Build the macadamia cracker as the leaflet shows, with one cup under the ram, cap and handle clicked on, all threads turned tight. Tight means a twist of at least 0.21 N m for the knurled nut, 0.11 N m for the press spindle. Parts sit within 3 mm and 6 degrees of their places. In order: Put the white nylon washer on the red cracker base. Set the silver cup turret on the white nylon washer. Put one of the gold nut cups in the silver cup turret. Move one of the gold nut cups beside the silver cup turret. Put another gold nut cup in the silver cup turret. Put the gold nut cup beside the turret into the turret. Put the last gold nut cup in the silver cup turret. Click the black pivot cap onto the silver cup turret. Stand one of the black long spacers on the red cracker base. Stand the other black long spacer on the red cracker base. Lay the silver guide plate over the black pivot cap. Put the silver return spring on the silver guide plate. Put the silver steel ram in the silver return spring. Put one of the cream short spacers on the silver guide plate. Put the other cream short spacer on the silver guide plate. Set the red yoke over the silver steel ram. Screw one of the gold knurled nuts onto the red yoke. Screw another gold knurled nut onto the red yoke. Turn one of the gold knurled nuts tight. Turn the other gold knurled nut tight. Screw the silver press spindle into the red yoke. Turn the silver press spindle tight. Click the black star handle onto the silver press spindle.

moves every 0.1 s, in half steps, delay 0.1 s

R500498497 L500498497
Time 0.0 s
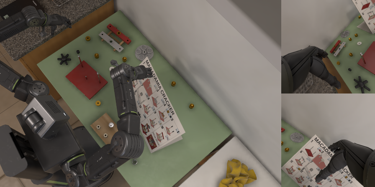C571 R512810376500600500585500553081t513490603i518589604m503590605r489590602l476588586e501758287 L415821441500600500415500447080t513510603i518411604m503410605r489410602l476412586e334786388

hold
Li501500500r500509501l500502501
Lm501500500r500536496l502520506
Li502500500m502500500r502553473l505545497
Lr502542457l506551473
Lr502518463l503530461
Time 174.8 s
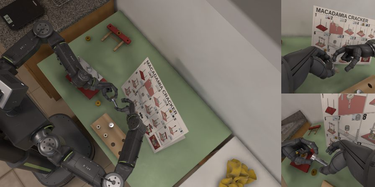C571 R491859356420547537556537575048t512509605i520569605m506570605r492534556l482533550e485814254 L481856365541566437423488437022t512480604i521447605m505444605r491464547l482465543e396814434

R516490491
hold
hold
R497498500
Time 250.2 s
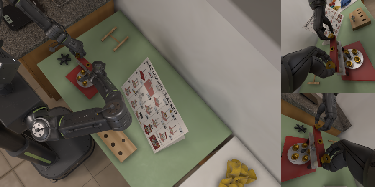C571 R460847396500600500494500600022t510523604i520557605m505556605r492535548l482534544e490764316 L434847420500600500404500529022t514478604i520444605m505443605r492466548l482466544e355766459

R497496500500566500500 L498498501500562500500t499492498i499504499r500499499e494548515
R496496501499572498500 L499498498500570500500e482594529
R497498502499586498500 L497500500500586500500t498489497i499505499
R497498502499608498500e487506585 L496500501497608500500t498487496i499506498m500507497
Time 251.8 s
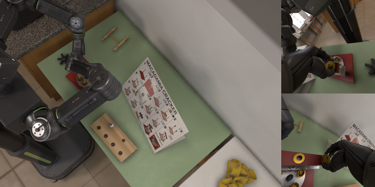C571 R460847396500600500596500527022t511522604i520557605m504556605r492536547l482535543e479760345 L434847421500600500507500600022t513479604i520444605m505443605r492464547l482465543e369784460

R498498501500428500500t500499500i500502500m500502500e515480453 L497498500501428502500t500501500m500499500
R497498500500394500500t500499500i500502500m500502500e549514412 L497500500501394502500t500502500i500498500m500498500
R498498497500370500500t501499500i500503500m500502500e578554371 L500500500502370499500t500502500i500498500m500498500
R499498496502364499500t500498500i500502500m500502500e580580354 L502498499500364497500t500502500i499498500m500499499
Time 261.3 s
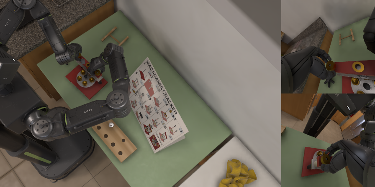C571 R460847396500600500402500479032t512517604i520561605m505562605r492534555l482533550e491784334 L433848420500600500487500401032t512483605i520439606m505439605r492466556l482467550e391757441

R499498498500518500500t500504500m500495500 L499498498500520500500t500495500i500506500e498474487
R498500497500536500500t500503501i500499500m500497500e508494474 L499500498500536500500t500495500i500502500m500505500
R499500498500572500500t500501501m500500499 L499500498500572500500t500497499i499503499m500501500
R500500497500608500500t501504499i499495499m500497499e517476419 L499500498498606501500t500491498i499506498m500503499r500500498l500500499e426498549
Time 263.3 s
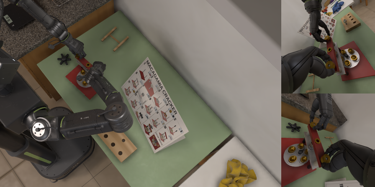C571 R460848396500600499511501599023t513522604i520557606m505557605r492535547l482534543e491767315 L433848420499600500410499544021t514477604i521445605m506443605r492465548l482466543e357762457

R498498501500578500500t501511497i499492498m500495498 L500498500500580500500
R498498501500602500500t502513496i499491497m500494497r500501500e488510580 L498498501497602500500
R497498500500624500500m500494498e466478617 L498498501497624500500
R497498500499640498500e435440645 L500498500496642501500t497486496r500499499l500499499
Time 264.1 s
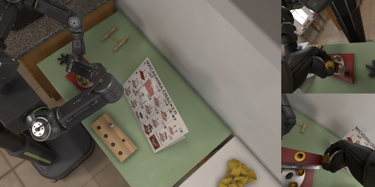C571 R460848396500600500595500531022t511522604i521556605m505556605r491536547l482535542e481761342 L433848421500600500503500600021t513477604i521445605m506443605r492465547l482465542e367784460

hold
hold
R499498498500484500500t504512497i498494498m500495498e488472497 L500498497500484500500t498488497i499506498m499507498r500499500
R499498498500462500500t502506499i499497499m500498499e491464484 L503498498500462500500t499494499i499503499m500503499
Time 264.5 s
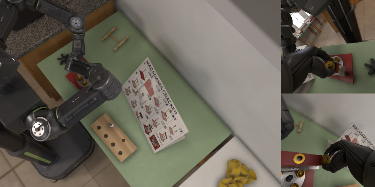C571 R460848396501600500596499528022t511522604i521556605m505556605r491536547l482535542e479760345 L433848421500600500507500600021t513477604i521445605m506443605r492464547l482465542e369784460

R499496498500424500500t500499500i501500500m500501500 L502498499500424500500t500501500i500499500m500499500r500501500
R499496498498390501500i501501500e552514403 L502498499500390500500r500501500e427470513
R500498497500370503500t499498500i500501500m500502500e578556365 L502498499500368500500t500501500i500498500m500499500
R501500494501364502500t500498500i500502500m500502500e580584351 L502498499502362499500t500502500i500498500m500498500
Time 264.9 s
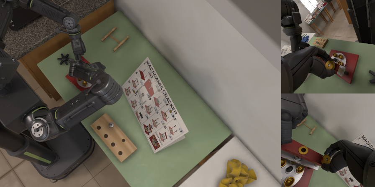C571 R460847396500600499576501565026t511520604i521558605m505558605r491536547l482535542e481756339 L433848421499600501465499594025t513479604i521442606m506440605r492465547l482465542e362782461

R502498496503378500500t500497500i500503500m500502500e561580368 L500496497499376498500t500504500i499497500m500497500
R502498496504396499500t500498500i500503500m500502500r500500501l500500501e539564400 L498496497498396497500e498402474
R500498497503412500500t501499500r500499504l500499503e522542430 L495496494496414498500i499498500m500500499r500500501l500500501e498450487
R499500498503418500500i499501500r500499503l501497503 L494496492496422498500m500501500l500501503e486516505
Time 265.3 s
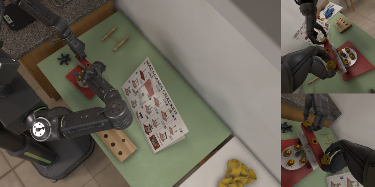C571 R460847396500600499519501598031t511517604i521561605m505561605r491536548l482535543e491768318 L434848421499600502414498551031t513482604i521439606m506438605r492465547l482465542e356767459

R499500498501420502500r500498505l500499503e494480489 L498496497499422498500r500501505l501503503
R500498500501420502500m501500500r500500503e488462507 L500496500500418497500r500501504l500501503
R501496502503422500500r500501503l500500501 L502496503502416496500m499500500r500501506l501502503
R502496503503418500500t501500500r500500502l500500501 L503496500502412496500
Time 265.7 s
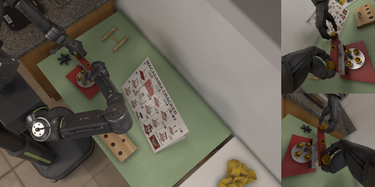C571 R460848396500600498473502596031t512517604i520561605m505561605r492535553l481534546e492767314 L433848420498600500400498510032t513483604i520438606m506439605r492466551l482467546e354771461

R502498503503402500500l500500501 L502498499500398497500l501501502
R499500498501384502500l500500501 L502498496500384497500e591508484
R498498497501366504500r500499501l501500501e511594544 L500500497500368500500r500500501e628466460
R498496497501356504500l501500501 L500500497501360502500l500500501e657418429
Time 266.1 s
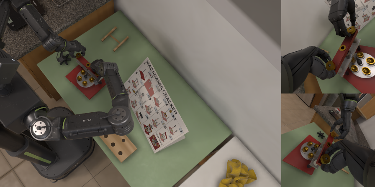C571 R460848396502600499427502568032t513517604i520561605m506561605r492534554l481533548e494776314 L434848420500600499411499454032t513483604i520438606m505439605r492466555l483468548e360777461

R496496498501352504500l500500501 L499498498503354500500e664388395
R494498499501358502500l500500501e476516611 L497496500506358501500e648388377
R494498499501396502500l500500501 L496494501506396501500l500499501e601420401
L496494501506440501500
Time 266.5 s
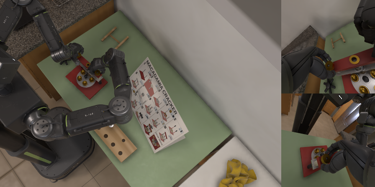C571 R460847396500600500400500495032t513517604i520561605m506561605r492534555l482533549e493785327 L434848420501600498470499405032t513483604i520438606m505439605r492466555l482468549e384763448

hold
R497500500499494498500l500500501
hold
R499500498
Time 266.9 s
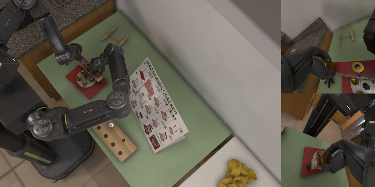C571 R460847396499600500402500479032t513517604i520561605m506561605r492534555l482533550e491784333 L434848420500600500487500401032t513483604i520438606m505439605r492466555l482467550e391757441

hold
Rt500504500i500495500m500495500 L499500498500502500500t500495500i500506500m500505500
R496498498499504498500 L497500500500504500500e501492494
R496498498500512500500t500504500i500495500m500495500 L497500500500512500500t500495500i500506500m500505500e499480488
R499498498500526500500t500503501i500499500m500500499 L497498500500524500500t499500500i500502500m500501500e493474488
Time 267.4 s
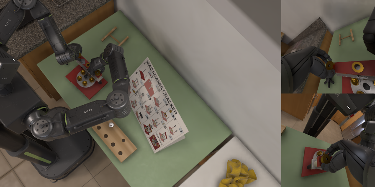C571 R460847396500600500402500479026t513520604i520558605m506558606r492534555l482533550e491784333 L434848420500600500486500401025t513480604i520442606m505441605r492466555l482467550e391757440

R499498498502552499500t500504500i499498500m500497499e511492462 L499498498500552500500t500494499i499504499m500502499r500500499l500500499
R499500498502590499500t501510498i499496499m499494498r500500498l501500498e516482432 L497500500498590501500t501488497i499506498m500505498r500500498l500500498
R499500498500622500500t502514496i499492498m499491497 L496500498498622501500t501487497i499506498r500500497e408514570
R499500498500642500500t502513496r500500497e509450410 L496500498498642501500t500486496i499506498m500505498l501500498e369554602
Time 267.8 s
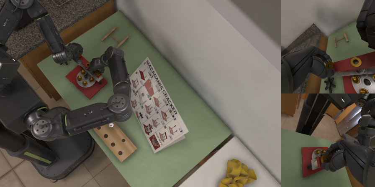C571 R460847396501600500400501504024t512522605i520558606m506558605r492534555l482533550e492783328 L434848421500600500462500407022t514479605i520445605m505443605r492466555l482467549e388753440

R498498501501638502500t502514496i499491498m500489497l500500498 L496498498499638498500t499486496m500505498r500500498l501500498e351584608
R498498501501624502500t501513496r500500498 L496498501500624497500i499507498m500506498r500500498e360584587
R497498502504608502500m500490497r500500498l500500498 L497498502502608496500r500500498l500500498e384570558
R499498498503592500500r500500498l501501498e441356548 L498498501500592497500r500500498l500500498e411550535
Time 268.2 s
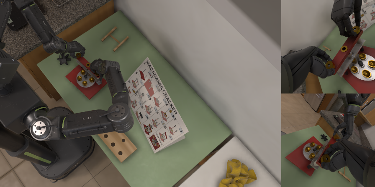C571 R460848396501600499430502571022t514522604i520556605m506556605r492533552l482533547e493773316 L434848420499600500409498458021t514477604i520444605m505443605r492466552l483467547e368762455

R499498496501570502500e450392543 L500498503500572497500e440532520
R496498495500552503500t499516496m499493498r500500498l500500498e483464511 L500498503499556498500t499488496r500500498l500499498e463518511
R496498495500542503500 L501498502499544498500
R499498496501540502500 L500498500499540498500e486496501
